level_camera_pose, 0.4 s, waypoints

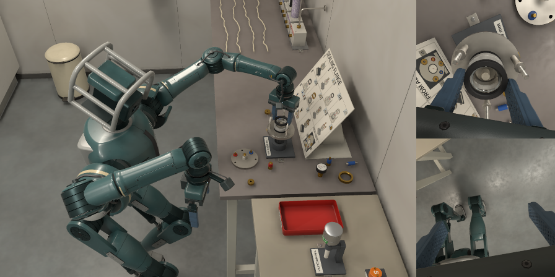R -51 979 762, 0 100 0, -23 0 -97, 110. L 261 1176 1343, 0 100 0, -83 0 56, 55. Base. Camera 1337, -2 69 73, 100 3 0
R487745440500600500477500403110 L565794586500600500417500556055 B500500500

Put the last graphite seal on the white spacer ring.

L565800586500600500417500556045
